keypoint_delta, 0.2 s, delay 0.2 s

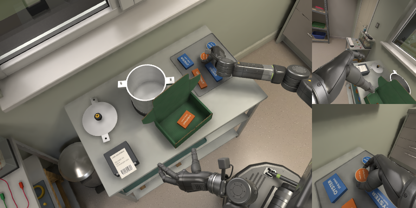R 133 1250 780, -54 79 30, 49 0 87, 31, tips 15 12 124, 15 74 125, 6 43 68, -10 40 61, -21 40 55. L -21 882 175, -38 56 74, 90 3 44, 96, tips 15 12 123, 24 -105 124, 6 -106 125, -10 -40 67, -21 -39 59. Base. Camera 1294, -9 92 38, 99 10 0

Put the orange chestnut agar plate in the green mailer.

R516447452502499475472499456t501508500i500493498m500501497r500501497l500501497 L500500500t500500500i500500500m500500500r500500500l500500500 B500500500
